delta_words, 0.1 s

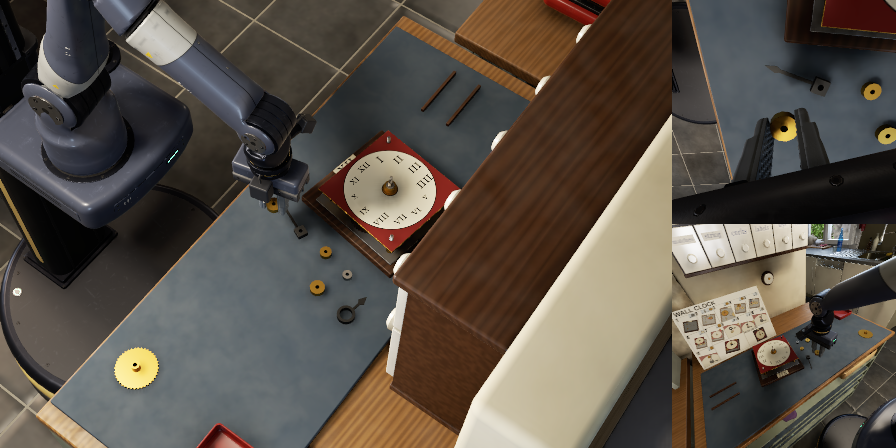R -82 1391 834, 1 100 1, 92 -1 -39, 22. Base. Camera 1478, 1 87 50, 100 -1 0

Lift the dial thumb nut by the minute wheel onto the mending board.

R left 16 down 38 near 11 cw 11 close 6 B500500500
